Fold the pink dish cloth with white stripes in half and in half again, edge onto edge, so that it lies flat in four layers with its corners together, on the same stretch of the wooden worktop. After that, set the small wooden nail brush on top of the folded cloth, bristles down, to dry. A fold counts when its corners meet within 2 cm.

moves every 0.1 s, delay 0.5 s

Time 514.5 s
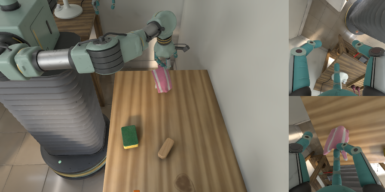C551 R524653424512599512427517434046t500424647i509502646m492504646e472590363 L443626508500600500460500408089t500553647i545474647m454473647e406584565

R492498516500522500500m504498498
R492499515500521499500
R493499514500519499500
R494499511500515500500
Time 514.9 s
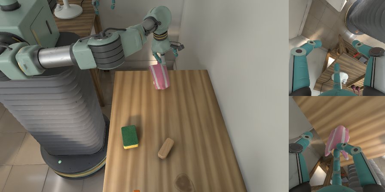C551 R522653429515599508412517455046t500424647i509502646m492504646e472589368 L443626508500600500460500408089t500553647i545474647m454473647e406584565

R495498508500512500500
hold
hold
hold
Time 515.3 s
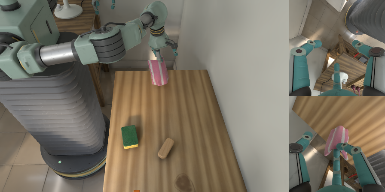C551 R519653436517599503403517480046t500424647i508502646m492504646e472588374 L443626508500600500460500408089t500553647i545474647m454473647e406584565

hold
hold
hold
R500504489
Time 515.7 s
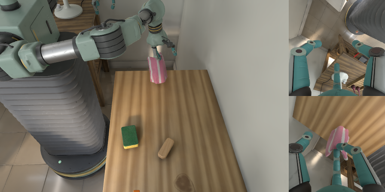C551 R518653438517599501402517491046t500424647i508502646m492504646e472588377 L443626508500600500460500408089t500553647i545474647m454473647e406584565

R501509477
R502515465
R502518459
R502520456
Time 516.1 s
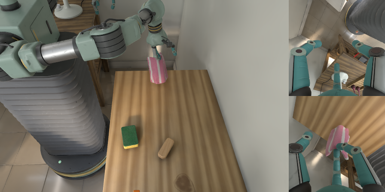C551 R518653438517599501402517491046t500424647i508502646m492504646e472588377 L443626508500600500460500408089t500553647i545474647m454473647e406584565

R502521456
R502521458
R502522459
R502525459502500500500
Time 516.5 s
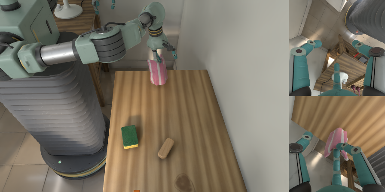C551 R519657429517599501402517490046t500424647i508502646m492504646e472590368 L443626508500600500460500408089t500553647i545474647m454473647e406584565

R502526459504500500500
R502528459506500500500
R502528460508500501500
R502529461509500501500
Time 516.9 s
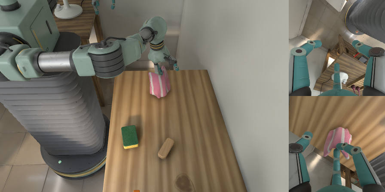C551 R520664417517599501402517490046t500424647i508502646m492504646e472595356 L443626508500600500460500408089t500553647i545474647m454473647e406584565

R502530462509500501500
R502530463509500501500
R502530463509500501500
R502529463509501500500
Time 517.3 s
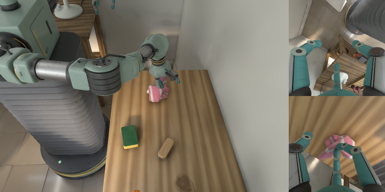C551 R522674402517598507402517491046t500424647i508502646m492504646e469602343 L443626508500600500460500408089t500553647i545474647m454473647e406584565

R502527463508501500500
R501522467507500500500
R501516473506500500500
R500509483
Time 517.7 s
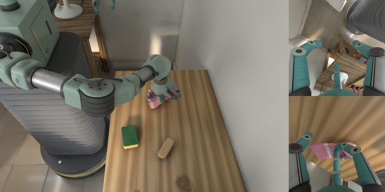C551 R523683392515598516402516493046t500424647i508502646m492504646e464611332 L443626508500600500460500408089t500553647i545474647m454473647e406584565

hold
hold
hold
hold
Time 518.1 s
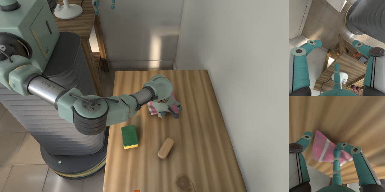C551 R524692381515596525402517495046t500424647i508502646m492504646e460618325 L443626508500600500460500408089t500553647i545474647m454473647e406584565

hold
hold
hold
hold
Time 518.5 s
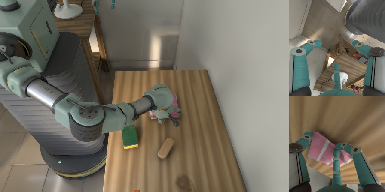C551 R524694378515595527402517495046t500424647i508502646m492504646e459619323 L443626508500600500460500408089t500553647i545474647m454473647e406584565

Rt500530500i531521501m469519500
Rt500525500i547531497m452529496
Ri540525498m460524498
R499499500i520512499m484510499
Ri511506500m501500501
Rm505497502
R498497497i508505501
R498486495
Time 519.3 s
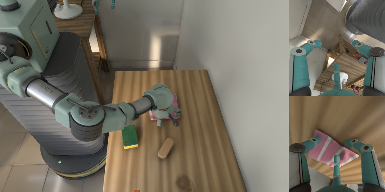C551 R524693378515595527402517495083t500449647i539523645m455526646e459619323 L443626508500600500460500408089t500553647i545474647m454473647e406584565

R497471495499500499500i508504502
R495455499496501498500i502500501
R489452512492502497500i495497501
R481460531488502496500i494496500
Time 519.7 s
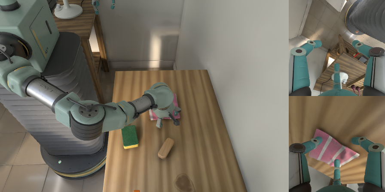C551 R524693378515595526402517495087t500449647i545526645m456526647e459618324 L443626508500600500460500408089t500553647i545474647m454473647e406584565

R475473545486503495500i495497500e516468526
R473483551486503494500
R475488548488503495500
R478491542490502496500
